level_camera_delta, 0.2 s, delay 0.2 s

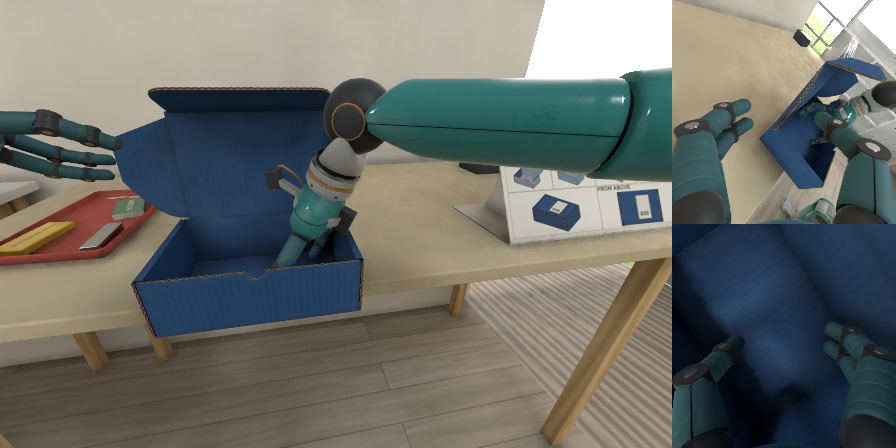R -64 238 346, -37 91 19, 36 -5 93, 90, tips 0 -54 146, 12 53 147, -12 53 147. L -304 76 362, 73 37 57, 68 -48 -56, 70, tips 0 44 145, 12 -44 147, -12 -43 147. Base. Head -11 26. Camera 1060, 0 44 90, 100 0 0

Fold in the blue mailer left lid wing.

R500519499500500499501t500499500i500500500m500500501 L534503513500500501490t500499500i500503500m500503500 B500500500
